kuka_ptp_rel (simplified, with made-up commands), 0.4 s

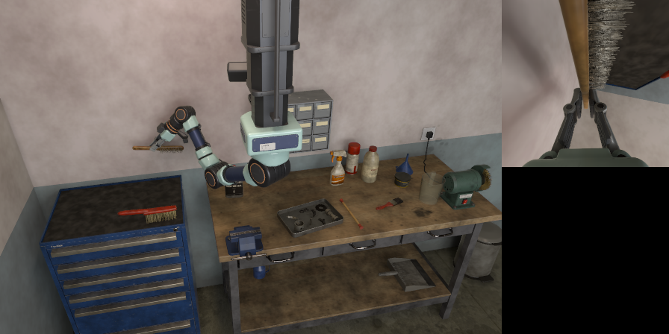R joints -31 54 87 31 -103 133, 491 434 273, 17 69 -70, -97 -1 -24, 11. Torso joints 373. Base. Camera -1172 261 1146, 84 -14 -53, -18 -98 -2

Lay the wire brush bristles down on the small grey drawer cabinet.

PTP_REL {A1 0.00, A2 -0.11, A3 0.16, A4 0.01, A5 -0.08, A6 0.04}
GRIP(0.2)
SET_base({forward -8.9, left -7.6, turn_left 0.00})
